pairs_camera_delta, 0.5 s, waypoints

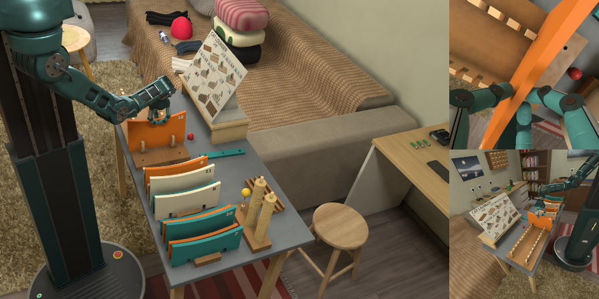R -289 -124 1708, -13 72 68, 38 67 -64, 14, tips 0 -24 152, 9 5 151, -9 5 148. Base. Camera 2014, 11 -74 -66

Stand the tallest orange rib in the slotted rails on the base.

position x=+0 y=-14 z=-9 grip=-2 thumb thumb_x=+0 thumb_y=+4 thumb_z=+0 index index_x=+0 index_y=+0 index_z=+0 middle middle_x=+0 middle_y=+0 middle_z=+0 | base forward=+0 left=+0 turn_left=+0.0
